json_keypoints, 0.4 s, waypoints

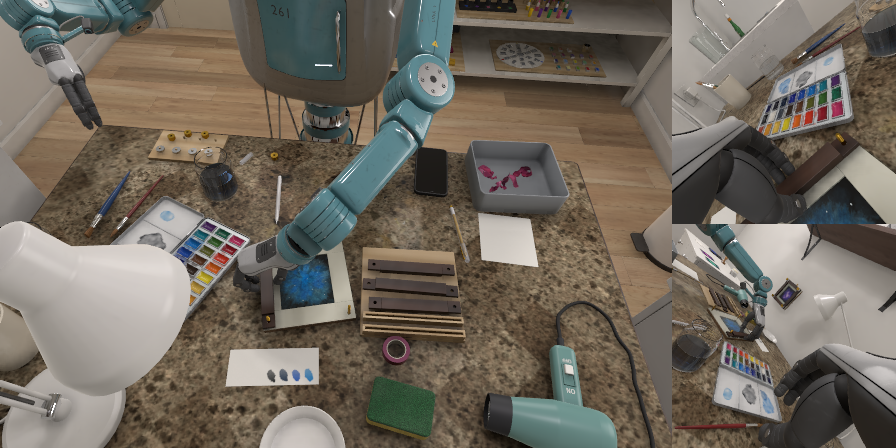R 477 -319 173, 22 26 -94, 61 72 34, 34, tips 15 23 124, 21 71 126, 5 71 125. L 643 100 31, -2 -4 -100, -42 91 -3, 24, tips 15 -28 124, 21 -67 126, 5 -67 125. Base. Camera 946 327 672, -58 -18 -80, -30 95 0
{"right": {"points": [449.7, -350.3, 285.6, 460.4, -338.5, 163.6, 493.0, -299.9, 182.1], "thumb": [15.4, 22.5, 124.4], "index": [21.4, 71.4, 125.6], "middle": [4.7, 71.2, 125.4]}, "left": {"points": [646.3, 105.2, 150.8, 634.1, 120.0, 30.4, 652.4, 80.3, 31.6], "thumb": [15.1, -28.4, 124.2], "index": [21.1, -67.1, 125.7], "middle": [4.6, -67.1, 125.5]}, "base": [0.0, 0.0, 0.000]}

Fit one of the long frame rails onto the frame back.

{"right": {"points": [449.8, -350.2, 285.6, 460.4, -338.6, 163.6, 493.3, -299.7, 182.2], "thumb": [14.8, 22.0, 125.1], "index": [21.3, 71.2, 125.8], "middle": [4.7, 71.1, 125.3]}, "left": {"points": [644.6, 111.6, 179.7, 631.4, 126.8, 59.3, 651.8, 86.3, 60.5], "thumb": [15.1, -26.9, 124.6], "index": [21.1, -66.0, 125.7], "middle": [4.6, -66.6, 125.5]}, "base": [-0.1, 0.2, 0.000]}
